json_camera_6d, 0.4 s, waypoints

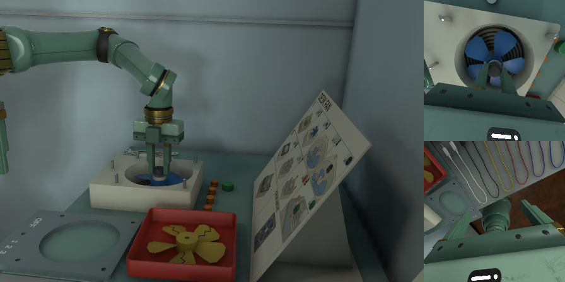R -299 47 438, -3 95 31, -37 28 -89, 110. L -128 66 920, -3 95 32, 98 10 -19, 26. Base. Camera 1205, 3 -95 -31
{"right": {"position": [-0.299, 0.047, 0.438], "rotation": [0.929, 0.146, -0.341, -0.369, 0.280, -0.886], "gripper": 0.110}, "left": {"position": [-0.128, 0.066, 0.920], "rotation": [0.212, -0.302, 0.930, 0.977, 0.097, -0.191], "gripper": 0.026}, "base": [0.000, 0.000, 0.000]}

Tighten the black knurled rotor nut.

{"right": {"position": [-0.299, 0.047, 0.438], "rotation": [0.929, 0.145, -0.341, -0.369, 0.280, -0.886], "gripper": 0.110}, "left": {"position": [-0.128, 0.065, 0.920], "rotation": [0.426, -0.270, 0.863, 0.904, 0.163, -0.396], "gripper": 0.000}, "base": [0.000, 0.000, 0.000]}
